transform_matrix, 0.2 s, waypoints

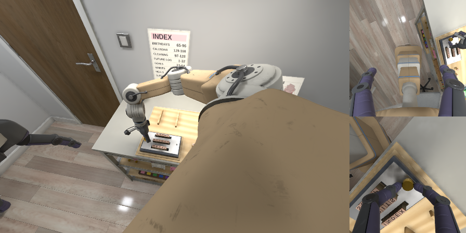R 381 -309 65, 0 0 -100, 89 -45 0, 24, tips 0 -21 146, 0 20 147. L 347 -2 409, 0 0 -100, 0 -100 0, 126, tips 0 75 146, 0 -74 147. Base. Head -60 50. Camera 55 -70 698, 32 -56 -77, -87 -50 0
right matrix: 0.450 0.893 -0.002 0.381 0.893 -0.450 0.000 -0.309 -0.001 -0.002 -1.000 0.065; gripper: 0.024; thumb: 0.000 -0.021 0.146; index: 0.000 0.020 0.147
left matrix: 1.000 -0.001 -0.002 0.347 -0.001 -1.000 0.002 -0.002 -0.002 -0.002 -1.000 0.409; gripper: 0.126; thumb: 0.000 0.075 0.146; index: 0.000 -0.074 0.147
base: 0.000 0.000 0.000
head: -1.047 0.871

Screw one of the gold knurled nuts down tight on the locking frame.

right matrix: -0.003 1.000 -0.003 0.381 1.000 0.003 0.000 -0.308 0.000 -0.003 -1.000 0.066; gripper: 0.027; thumb: 0.000 -0.022 0.146; index: 0.000 0.021 0.147
left matrix: 1.000 0.000 -0.001 0.347 0.000 -1.000 0.002 -0.002 -0.001 -0.002 -1.000 0.409
head: -1.045 0.871
